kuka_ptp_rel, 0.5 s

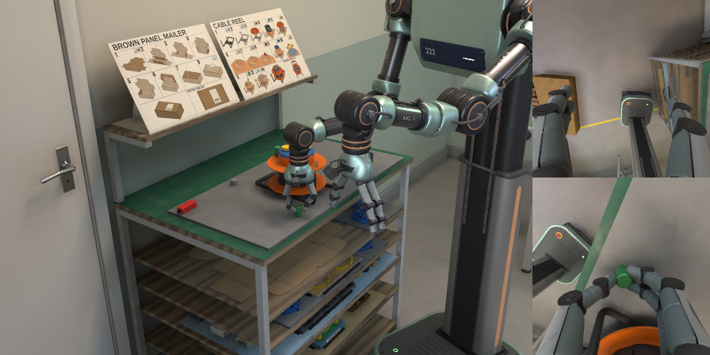R joints 11 0 80 0 -91 40, 478 -236 43, 0 0 -100, 77 -64 0, 11, tips 0 -13 145, 12 15 146, -12 14 146. L joints 53 0 54 0 -107 90, 657 237 269, 0 0 -100, 0 -100 0, 126, tips 0 75 145, 12 -74 147, -12 -74 147. Torso joints 903. Base. Camera 1397 1113 853, -47 -79 -40, -85 52 -4

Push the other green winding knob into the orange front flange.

R: PTP_REL {A1 -1.73, A2 0.61, A3 8.11, A4 0.38, A5 -5.95, A6 -5.09}
R: GRIP(0.0)
R: SET_thumb({thumb_x 0.0, thumb_y -0.9, thumb_z 0.7})
R: SET_index({index_x 0.0, index_y -1.5, index_z -0.7})
L: PTP_REL {A1 -0.11, A2 0.00, A3 0.25, A4 0.00, A5 -0.12, A6 0.00}
